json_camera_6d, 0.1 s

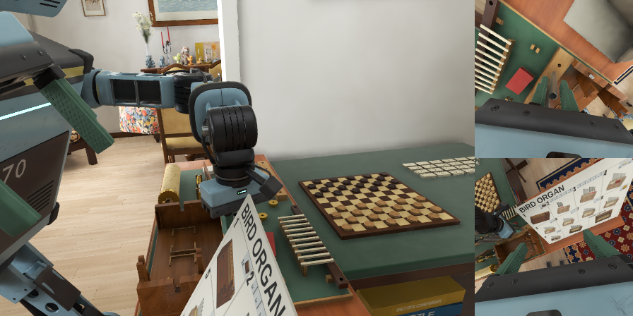R -139 8 246, 54 76 36, -4 46 -89, 110. L 3 147 556, 6 93 36, -88 22 -42, 24. Base. Camera 453, -5 -93 -36
{"right": {"position": [-0.139, 0.008, 0.246], "rotation": [0.841, -0.465, -0.276, -0.040, 0.456, -0.889], "gripper": 0.110}, "left": {"position": [0.003, 0.147, 0.556], "rotation": [0.473, 0.290, -0.832, -0.879, 0.219, -0.423], "gripper": 0.024}, "base": [0.000, 0.000, 0.000]}

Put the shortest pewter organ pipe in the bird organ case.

{"right": {"position": [-0.139, 0.008, 0.246], "rotation": [0.841, -0.464, -0.276, -0.040, 0.456, -0.889], "gripper": 0.110}, "left": {"position": [0.002, 0.143, 0.555], "rotation": [0.473, 0.290, -0.832, -0.879, 0.219, -0.423], "gripper": 0.024}, "base": [0.000, 0.000, 0.000]}
